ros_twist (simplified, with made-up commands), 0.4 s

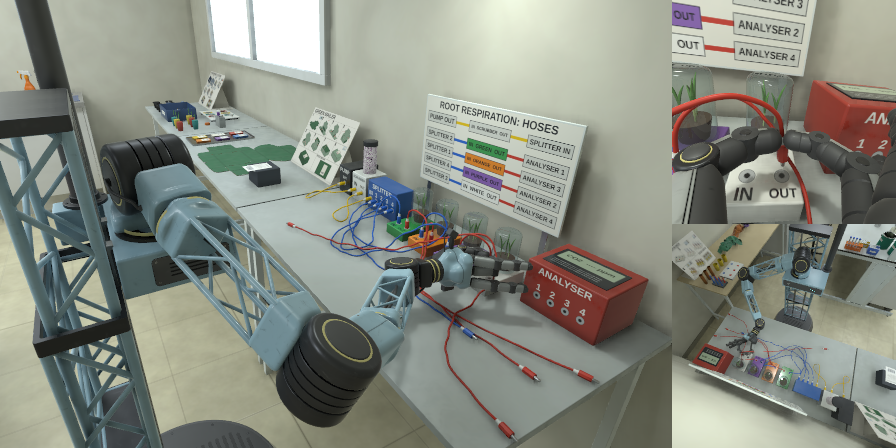R 823 -211 97, 99 -11 -4, -11 -99 7, 0, tips 0 -14 158, 30 116 164, 0 9 161, -30 116 164. Base. Camera -23 -839 659, 46 78 -43, 86 -51 0

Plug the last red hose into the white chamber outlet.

twist: {linear: {x: -0.022, y: 0.003, z: -0.012}, angular: {x: 0.00, y: 0.00, z: 0.00}}
gripper: {position: 0.000}
thumb: {thumb_x: 0.000, thumb_y: 0.000, thumb_z: 0.000}
index: {index_x: 0.000, index_y: 0.000, index_z: 0.000}
middle: {middle_x: 0.000, middle_y: 0.000, middle_z: 0.000}
ring: {ring_x: 0.000, ring_y: 0.000, ring_z: 0.000}
cmd_vel: {linear: {x: 0.000, y: 0.000}, angular: {z: 0.000}}
